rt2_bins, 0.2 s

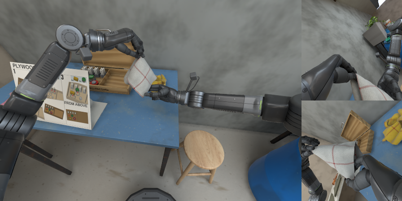R 507 21 201, -31 94 12, 90 33 -28, 23, tips 15 28 124, 24 66 126, 6 66 125, -10 40 66, -21 39 60. L 560 40 347, 26 -59 -76, -30 70 -65, 0, tips 15 -40 126, 22 -52 126, 4 -50 127, -13 -47 122, -28 -49 109. Base. Head 0 42. Camera 115 0 561, 69 0 -73, 0 -100 0

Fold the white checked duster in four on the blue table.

0 128 128 128 128 128 128 192 128 128 128 128 128 128 128 128 128 128 128 128 128 128 128 128 128 128 128 128 128 255 128 128 128 128 128 128 128 128 128 128 128 128 128 128 128 128 128 128 128 128
